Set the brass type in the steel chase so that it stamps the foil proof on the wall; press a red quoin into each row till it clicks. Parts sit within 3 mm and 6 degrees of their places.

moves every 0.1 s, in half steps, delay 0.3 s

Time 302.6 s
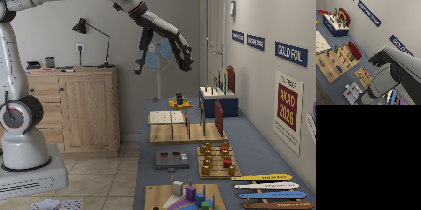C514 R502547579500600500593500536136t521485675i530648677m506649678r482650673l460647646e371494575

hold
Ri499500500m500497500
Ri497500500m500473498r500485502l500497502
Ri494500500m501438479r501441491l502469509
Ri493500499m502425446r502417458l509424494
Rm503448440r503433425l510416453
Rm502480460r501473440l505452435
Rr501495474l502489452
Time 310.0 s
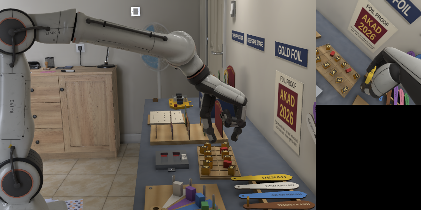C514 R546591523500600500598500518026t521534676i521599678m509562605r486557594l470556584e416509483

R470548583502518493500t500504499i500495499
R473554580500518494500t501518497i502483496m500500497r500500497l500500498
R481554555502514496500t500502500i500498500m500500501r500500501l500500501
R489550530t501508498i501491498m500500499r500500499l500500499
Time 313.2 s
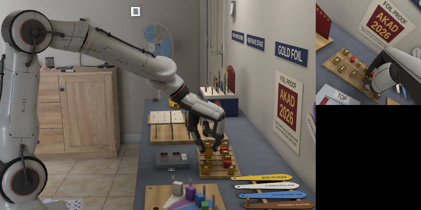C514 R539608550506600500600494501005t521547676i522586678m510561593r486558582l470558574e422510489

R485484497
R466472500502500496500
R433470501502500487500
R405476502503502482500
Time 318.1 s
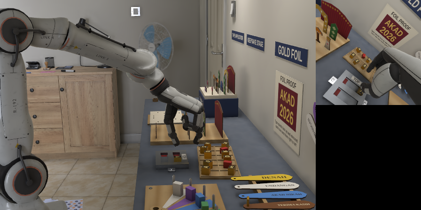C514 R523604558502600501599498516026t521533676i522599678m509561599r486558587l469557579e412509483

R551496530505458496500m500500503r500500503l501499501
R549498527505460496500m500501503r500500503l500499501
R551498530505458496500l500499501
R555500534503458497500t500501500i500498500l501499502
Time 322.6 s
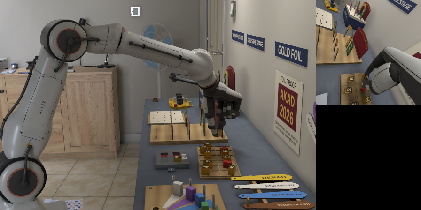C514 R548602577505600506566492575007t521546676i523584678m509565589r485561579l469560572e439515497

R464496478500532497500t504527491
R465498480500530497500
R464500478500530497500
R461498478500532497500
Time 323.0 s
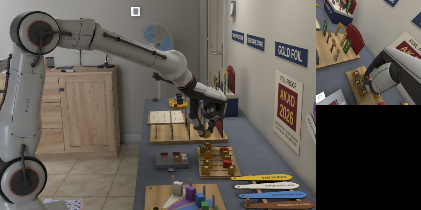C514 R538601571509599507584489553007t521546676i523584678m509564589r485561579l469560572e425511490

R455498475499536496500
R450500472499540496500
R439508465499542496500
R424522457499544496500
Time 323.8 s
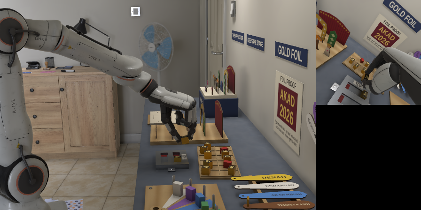C514 R517603560518598503598482502007t521546676i523584678m509565589r485561579l469560572e409509479

R499506498498502501500
hold
hold
R502506496498490501500
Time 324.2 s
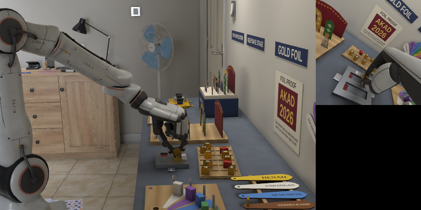C514 R513611557520598501598480495007t523546676i522584678m510564589r485561579l469560572e409509480

R500512494497482500500
R499512493497488500500
R499508496
R499506498
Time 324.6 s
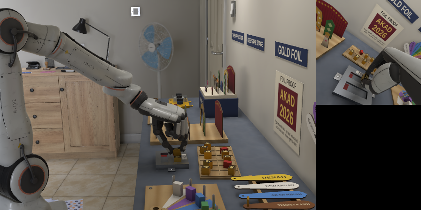C514 R513611557519598501598481498007t523546676i522584678m510564589r485561579l469560572e409509480

R499504498
R496500498
hold
R496500498501500502500
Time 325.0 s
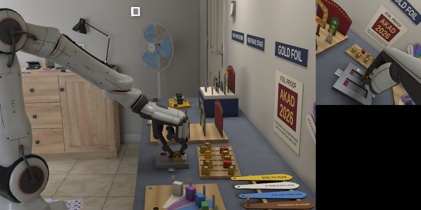C514 R513614556519598500598481503007t523546676i522584678m510564589r485561579l469560572e409509480

R496500498501500504500t502527491
R500502497501500510500
R505502496499500514500
R506504495500500516500
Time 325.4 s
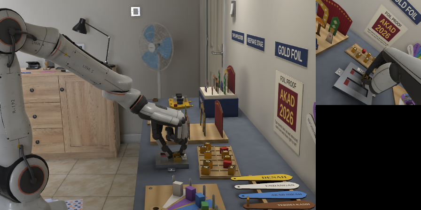C514 R512614556519598501598481503007t523546676i522585678m510564589r485561579l469560572e409509479

R507504496500500516500
R506502495500500513500
R505502493501500507500
hold
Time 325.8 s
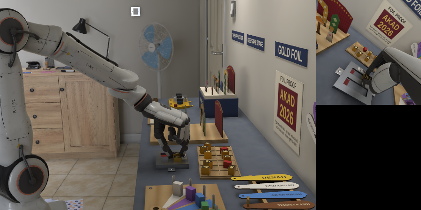C514 R513615556510599501599490503007t523546676i522585678m510564589r485561579l469560572e410509481

hold
hold
R500500500t500513496i502486496
Rt500501500i500499500
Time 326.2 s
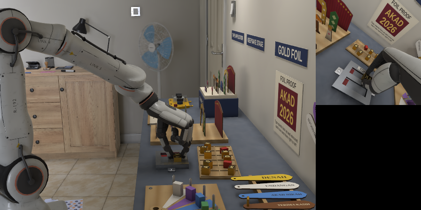C514 R513615555503600501600497503007t523546676i522585678m510564589r485561579l469560572e411509482

Rt500499500i500501500
R497500500t501498500i500501500
Rt501498500i500501499
R499492498t501500500i500498499
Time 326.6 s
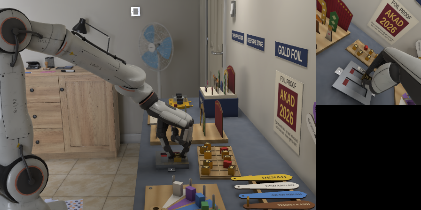C514 R513615555504600501600496503009t522545677i522587678m510564589r485561579l469560572e411509482

R500472497t500494500i499504499m500499502r500499501l500499501
R503454495500496500500t499487500i499512500m500497505r500498506l501498505
R516452479498482501500t499490500m500496508r500498505l500498504
R529462463500470500500t499495500m499499509r500498509l501498507
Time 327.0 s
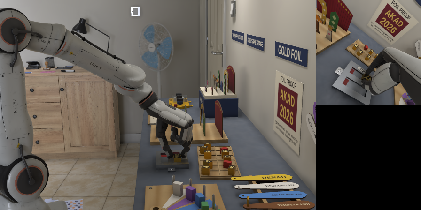C514 R513614555504600501600496503011t523544676i522588678m510564589r485561579l469560572e411509482

R530476459502464499500i500501500m499500509r500500505l500500505
R524488464502462499500r500501505l500501504
R520492470500466497500r500500503l501500502
R518494475499470498500m500501503l501500502
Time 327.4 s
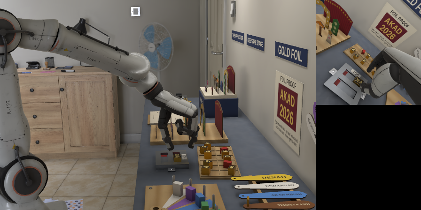C514 R517605550503600501598497519026t522533676i521600678m509561599r486558588l469557579e407509478

R515496477500472500500r500499502l501499501
R516498479502472499500l500499501
R516498479502470499500r500499502l500499501
R516500479500470500500l501499501
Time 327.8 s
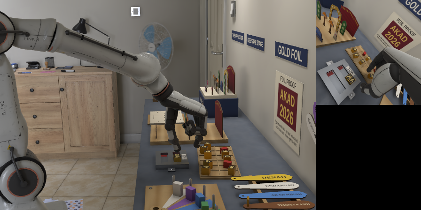C514 R521604545503600501591496542026t522533676i521600678m509561604r486558592l469557582e405509478

R515500477500468500500l501499501
R516498476500466500500
R521498472502460499500
R526500465502456499500t500502500i500498500
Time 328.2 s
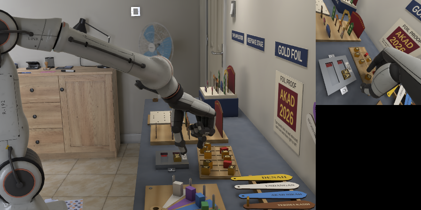C514 R525604540503600502579496561026t522533676i521600678m509561605r486557594l469556584e407509480

R532506457502454499500t500504500i500495500
R534512453500454500500t500504500
R526524462500468500500r500500499
R518534475500482500500t500511498i501489498m500500497r500500497l501501498
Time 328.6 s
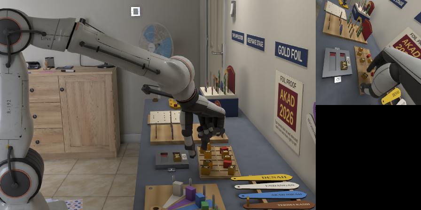C514 R530604534503600504556495582025t522534676i521599678m509561605r486557594l470555584e415509482

R508524488t500501500i500497500m500500501r500500499l501500500
R502508496t500508498i501491498m500500498r500500498l500500499
Rt499495501i499505501m500501502r500500502l500500502
hold
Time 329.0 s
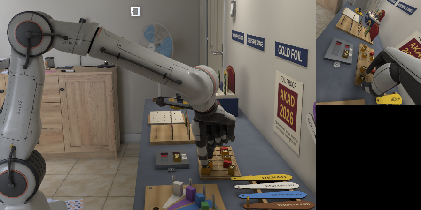C514 R535610527502600505538494592012t522542675i522590677m509561603r486557592l470556583e428511482

R497500500t500497501i499502501
R493506504498498501500t500502500
R490512506t501511498i501489497m500500498r500500497l500500497
R491518505t500503500i500498500m500500501r500500499l501500500
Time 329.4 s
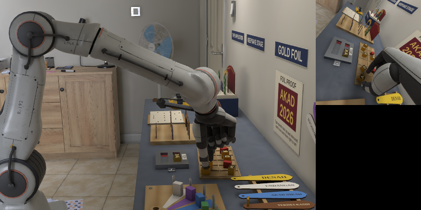C514 R535610527502600505538495592018t521539676i522594678m509562605r486557594l470556585e429511482

R496520501t501505499i501495499m500500499r500500498l501500499
R497518500t499497501i499503501m500500501r500500501l500500501
R499514498t500501501i500498501r500500501
Ri499504501
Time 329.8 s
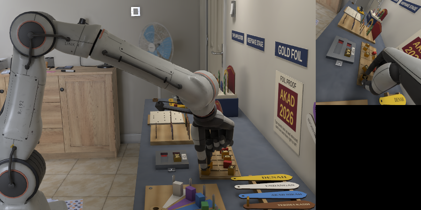C514 R533613528502600504537495593008t522545676i522588677m509562605r486557593l470556584e429511483

Rt500504500
Rt500504500
Rt500504500
Rt500503500
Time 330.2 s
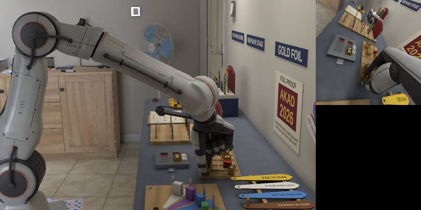C514 R533616528502600504537495593008t522546676i522589678m509562605r486557594l469556584e431512483

Rt500504500
hold
R497494500t500504500
R499486498t499500500i500499500
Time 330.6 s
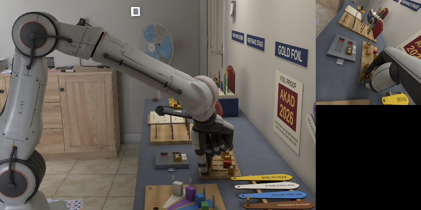C514 R533616528502600504537495593004t522551676i522590678m509562605r486557594l469556584e430512483

R500480500t500509497i501489497m500500498r500500498l501500498
R500478500t502519493i503479494m500499495r500500496l501501496
R499478498t503524490i504476491r500500496
R499484498t502517493i503484494m500500495r500500496l501501496
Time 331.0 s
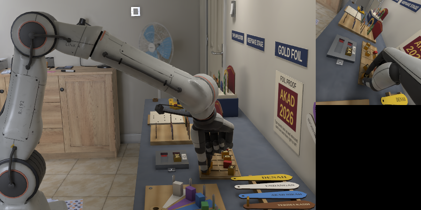C514 R533614528502600504537495593001t521553677i522590678m509562605r486557594l469556584e430511483

Rt499494503i499505503m499500505r500500504l500499504
hold
Rt499496503i499503502
Rt500501501i500498501
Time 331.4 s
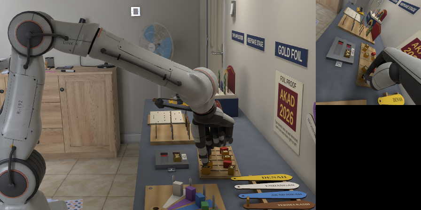C514 R533610528502600504537495593000t522563673i524579675m509562599r486557589l470557580e428511483

Ri500496500
Rt500493500i500499500
R510494494t500487500i499507500
R525488489t500482500i499513500
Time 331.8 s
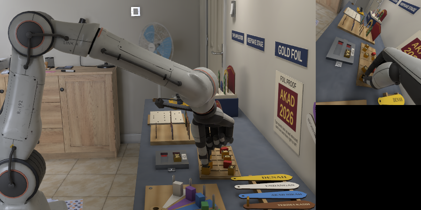C514 R533610528502600504537495593000t521559677i523581678m508562606r486557594l470555585e428511483

R531484487t500482500i499516500
R528486487t500487500i499513500
R518490490
R507496496
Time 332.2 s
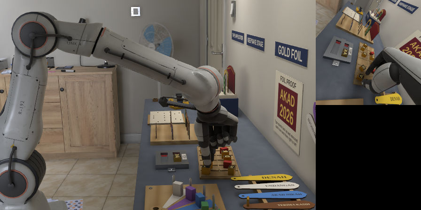C514 R537609526502600504537495593011t521544677i522589678m508562606r486557594l470556585e430512483

hold
hold
hold
hold
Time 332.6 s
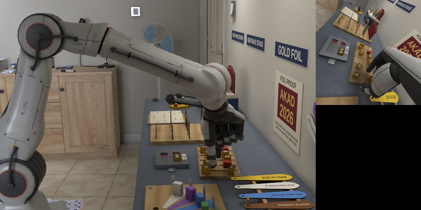C514 R540608525502600504537495593025t521534677i522599678m508562606r486557594l470556585e434512482

R482498507t500504500i500496500
R469500513502502499500t500507499i500493499m500500498r500500499l500500499
R468506511t500502500i500498500m500500499r499500500l501500500
R480514504t500505499i500495499r500500499l501500500
R490512503t501513497i501487497m500500497r500501496l501501497
R496502501500502500500t500501500i500498500m500500501r501500500l501500500
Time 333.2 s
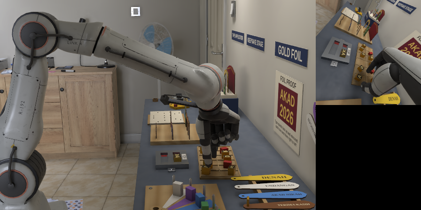C514 R536608527502600505538495592018t521538676i522595678m509561605r486557593l469556584e431512482

R499498498t500495501i499505501r500500502l500500501
hold
R500500500t500499501i499500501l500500501
R494506502t500504500i500497500
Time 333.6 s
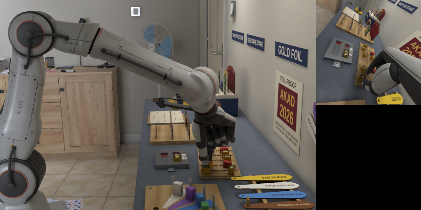C514 R535610527503600505539495592010t522544675i522590677m509561604r486557592l470556583e429511483

R490512506501500502500t500501500i500499500
R491518505t500507498i501493498m499500499r500500498l500500499
R497520503t499501500i500498500m499500500r500500499l500499500
R499518498t500502501i501497501l501500500
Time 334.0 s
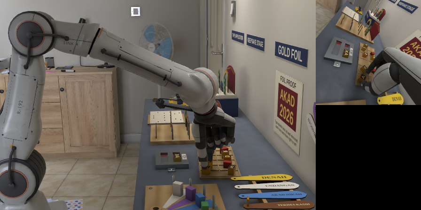C514 R534611528502600505539495592014t522542676i522592678m509561605r486557594l470556585e429511483

R499514498r500500501
Rt500503500i501495500
Rt500505500i501494500
Rt500505500i500494500
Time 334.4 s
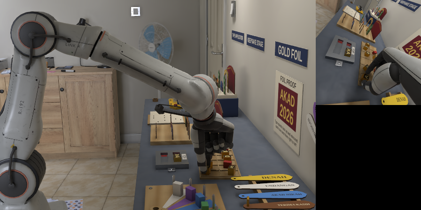C514 R533615528502600505539495592010t521544676i523589678m508561605r486557593l470555584e430511483

Rt500504500i500499499
Rt500504499i500493498
Rt501514495i502484494m500500496r500500497l500500497
R499496498t502523492i503475491r500500496l500500496
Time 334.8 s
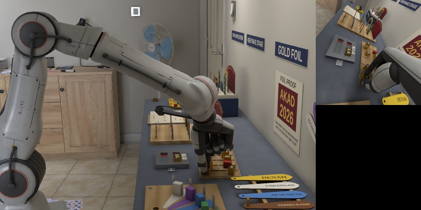C514 R534616529502600505539495592004t521548677i524584679m508561605r486557594l470556585e430511483

R499494498t503527490i504473489m501500495r500500496
R499486498m501500495r500500496l501501496
R497480500r500500496
R498476501m500500496r500501496l501501497
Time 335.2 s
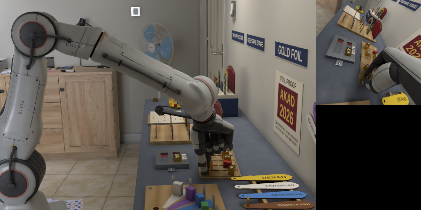C514 R533615528502600505539495592002t521549676i523582678m508562602r486557590l470556581e430511483

R500478500m500500496r500501496l500501497
R499484498
Rt504526491m500500496r499501496l500501497
hold
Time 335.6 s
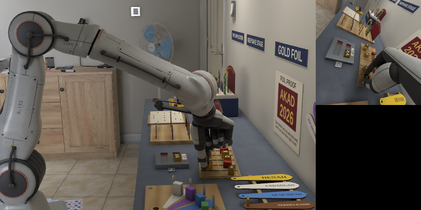C514 R533611529502600505539494592001t521550676i525582678m509562596r486557586l470557577e429511483

Rm500501497r499501497l500501497
R500498500500504500500
R500498500500520500500t505526491m500502498r500502499l500501499
R502498499500538500500
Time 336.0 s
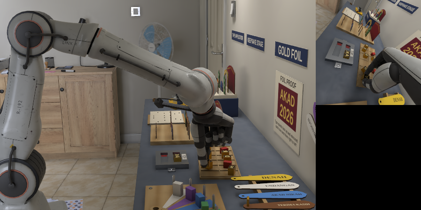C514 R533610529502600505539495592001t521549676i525582678m509562592r486558581l469558574e428511483

R500498500500550500500r500502499
R500498500500556500500
R499498498500554500500
R500498497500548500500
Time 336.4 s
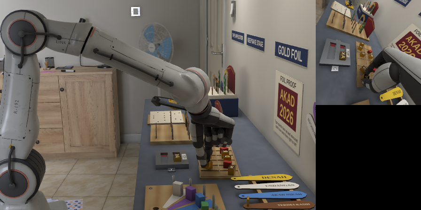C514 R534610529502600505556495583002t521549676i525582678m509564589r486560580l469559572e424510482

R502496499499542498500
R501496502499540498500
R498498501500536500500
R500502500500532500500
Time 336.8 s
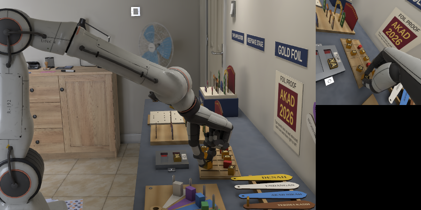C514 R534611528502600504583496556002t521549676i525582678m509564589r486561580l469560572e415509482

R502508499499528498500t503516495i501484495
R500516500499524498500t501503499i500497499
R500520500500516500500t500499500i500501500
R500520500t500499500i500501500
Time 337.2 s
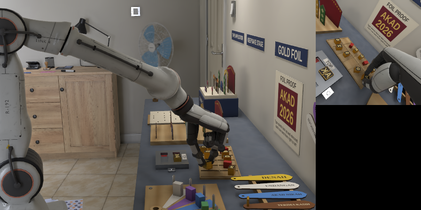C514 R535611529503600504595496532002t521549676i525582678m509564589r486561580l469560572e412509481

R499516498t500498500i500501500
R499508498t500498500i500502500
Rt500496500i499505499m500498504r500499502l501498503
Ri498505499m500499505r500499505l501497504
